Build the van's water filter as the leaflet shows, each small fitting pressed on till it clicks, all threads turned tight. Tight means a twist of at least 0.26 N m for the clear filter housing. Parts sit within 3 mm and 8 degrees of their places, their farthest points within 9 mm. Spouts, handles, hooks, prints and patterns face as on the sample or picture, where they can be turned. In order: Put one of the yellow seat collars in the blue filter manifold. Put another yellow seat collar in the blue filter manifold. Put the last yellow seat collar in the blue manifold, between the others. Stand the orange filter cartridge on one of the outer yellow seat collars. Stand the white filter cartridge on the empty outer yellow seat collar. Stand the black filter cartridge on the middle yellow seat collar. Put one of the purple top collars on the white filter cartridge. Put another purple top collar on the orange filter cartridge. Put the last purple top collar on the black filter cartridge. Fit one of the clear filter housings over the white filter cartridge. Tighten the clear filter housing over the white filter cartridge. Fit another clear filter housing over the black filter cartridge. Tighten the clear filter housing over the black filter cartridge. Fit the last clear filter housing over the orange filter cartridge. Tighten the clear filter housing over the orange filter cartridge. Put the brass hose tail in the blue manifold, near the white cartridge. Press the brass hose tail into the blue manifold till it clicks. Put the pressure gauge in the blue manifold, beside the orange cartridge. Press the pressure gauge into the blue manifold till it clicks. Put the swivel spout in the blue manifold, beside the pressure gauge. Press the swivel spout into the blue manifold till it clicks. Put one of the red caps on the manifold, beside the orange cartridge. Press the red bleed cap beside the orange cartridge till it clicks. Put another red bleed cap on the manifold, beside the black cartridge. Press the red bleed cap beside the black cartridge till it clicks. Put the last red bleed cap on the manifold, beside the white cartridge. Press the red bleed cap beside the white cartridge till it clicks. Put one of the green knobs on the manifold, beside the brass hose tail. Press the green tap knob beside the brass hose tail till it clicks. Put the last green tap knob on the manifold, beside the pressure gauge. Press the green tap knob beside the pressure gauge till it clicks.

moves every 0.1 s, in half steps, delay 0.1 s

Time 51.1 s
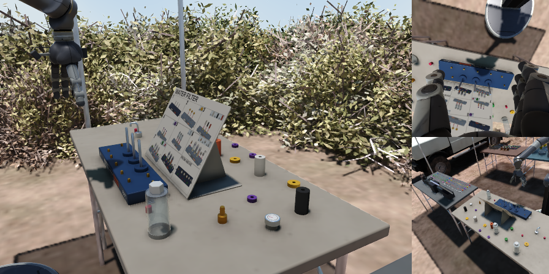C518 R393544517500600500441500581152t500408676i530590678m500590678r470590678e300440520

hold
Ri500503499r500503499
Ri500513494r500513494
Ri500520490r500520490
Ri500528483r500528483
Ri500521485r500521485
Ri500511491r500511491
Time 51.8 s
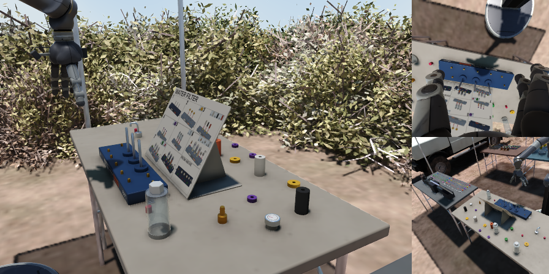C518 R393544517500600500441500581152t500407676i530619662m500590678r470619662e300440520

Ri500505496r500505496
hold
hold
Ri500505496r500505496 E511510
E536532
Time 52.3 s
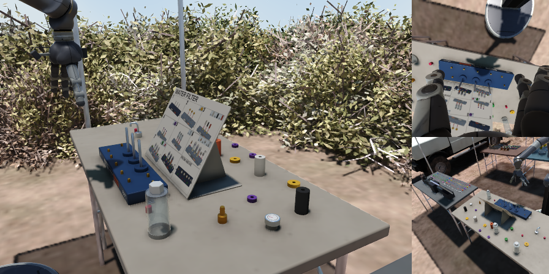C518 R393544517500600500441500581152t500407676i530622659m500590678r470622659e300440520

E565560
E585578
E585577
E562556
hold
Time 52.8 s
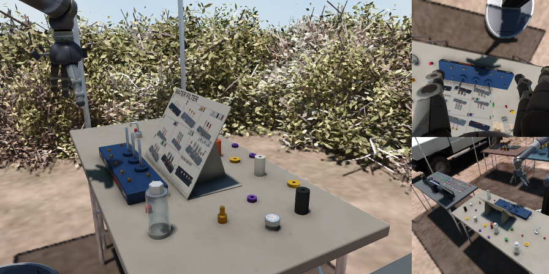C518 R393544517500600500441500581152t500407676i530625657m500590678r470625657e300440520

hold
hold
hold
hold
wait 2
B505500500
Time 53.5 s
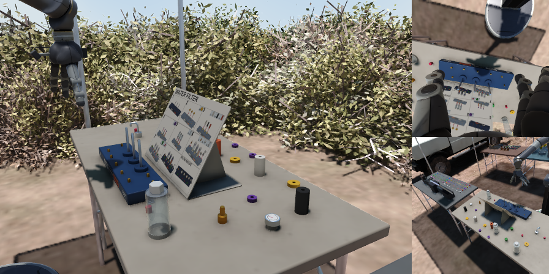C518 R393544517500600500441500581152t500407676i530625657m500590678r470625657e300440520

B517500500
B532500499
B544500499
B553500499
B557500499
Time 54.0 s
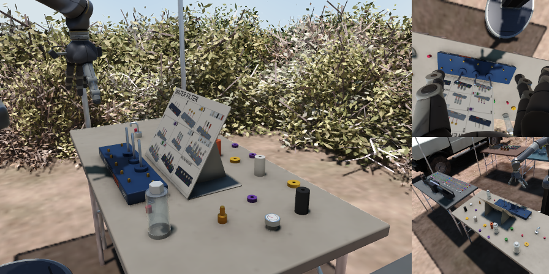C518 R408544528500600500442500581152t500407676i530625657m500590678r470625657e315440531

B557500498
B552500498
B543500499
B531500499
B517500500
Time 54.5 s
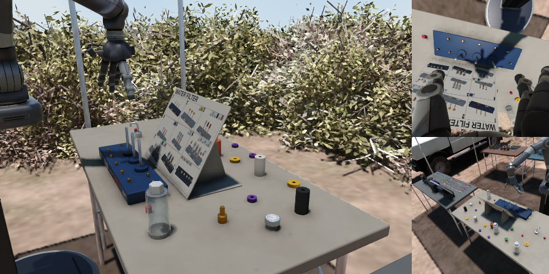C518 R429545542500600500442500581152t500407676i530625657m500590678r470625657e336440545

hold
hold
hold
hold
hold
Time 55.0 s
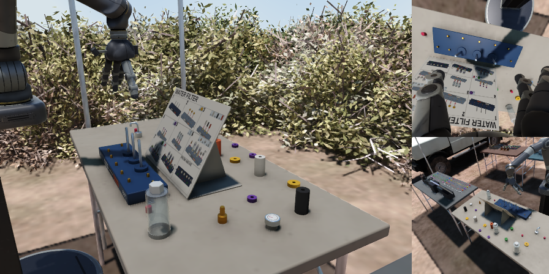C518 R430544543500600500442500581152t500407676i530625657m500590678r470625657e337440546

hold
hold
R501496508t500508500m500492500
R503492520t500512500m500488500
R507488532t500511500m500489500
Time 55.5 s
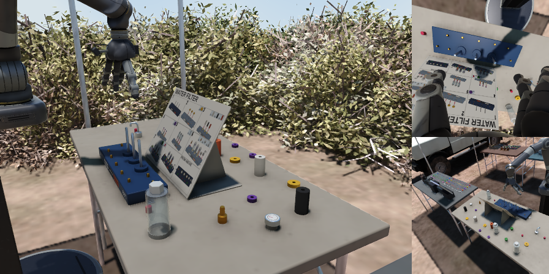C518 R430544545500600500442500581144t500415677i530625657m500582679r470625657e337440547

R508488540t500509499m500490499
R511490550500498500500t500507499m500490499
R514492559t500507499m500489499
R515496569t500507500m500488500
R515500575500498500500t500507500m500487500
